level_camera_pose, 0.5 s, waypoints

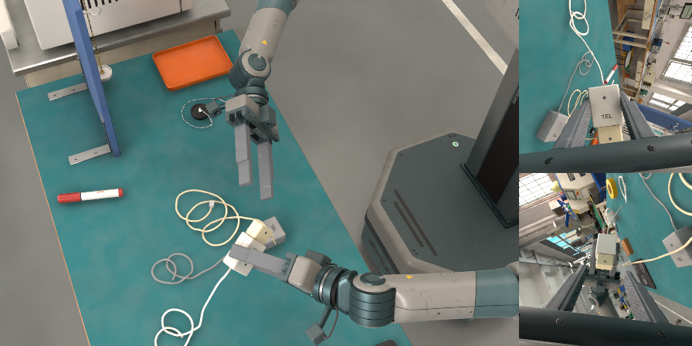R 3 1084 715, 6 13 -99, 52 84 14, 66. L -16 1115 583, -78 38 49, -50 -86 -13, 49. Camera 1254, 1 82 57, 100 -1 0
R501771429506513401552584514066 L496779396422538549450414487049

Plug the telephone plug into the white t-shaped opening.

R502770448507513401552584514066 L497781396432559543439422511039
